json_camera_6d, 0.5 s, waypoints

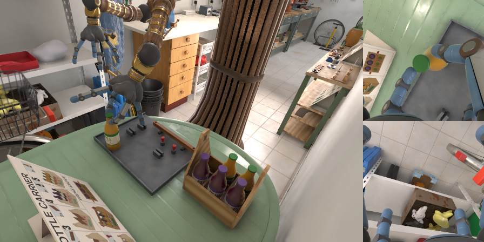R -458 -329 1090, -12 84 53, -88 15 -44, 195, tips 0 -110 179, 109 0 179, 0 109 179, -109 0 179. L -280 -20 789, -58 77 25, -47 -57 68, 42, tips 0 31 179, 146 0 158, 0 -31 179, -146 0 158. Base. Camera 1384, 10 -79 -60
{"right": {"position": [-0.458, -0.329, 1.090], "rotation": [0.451, 0.520, -0.725, -0.884, 0.148, -0.444], "gripper": 0.195, "thumb": [0.000, -0.110, 0.179], "index": [0.109, 0.000, 0.179], "middle": [0.000, 0.109, 0.179], "ring": [-0.109, 0.000, 0.179]}, "left": {"position": [-0.280, -0.020, 0.789], "rotation": [-0.665, -0.276, -0.694, -0.469, -0.569, 0.675], "gripper": 0.042, "thumb": [0.000, 0.031, 0.179], "index": [0.146, 0.000, 0.158], "middle": [0.000, -0.031, 0.179], "ring": [-0.146, 0.000, 0.158]}, "base": [0.000, 0.000, 0.000]}

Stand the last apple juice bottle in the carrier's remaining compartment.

{"right": {"position": [-0.458, -0.329, 1.090], "rotation": [0.451, 0.520, -0.725, -0.884, 0.147, -0.444], "gripper": 0.195, "thumb": [0.000, -0.110, 0.179], "index": [0.109, 0.000, 0.179], "middle": [0.000, 0.109, 0.179], "ring": [-0.109, 0.000, 0.179]}, "left": {"position": [-0.280, -0.016, 0.792], "rotation": [-0.668, -0.275, -0.691, -0.460, -0.577, 0.675], "gripper": 0.042, "thumb": [0.000, 0.031, 0.179], "index": [0.146, 0.000, 0.158], "middle": [0.000, -0.032, 0.178], "ring": [-0.146, 0.000, 0.157]}, "base": [0.000, 0.000, 0.000]}
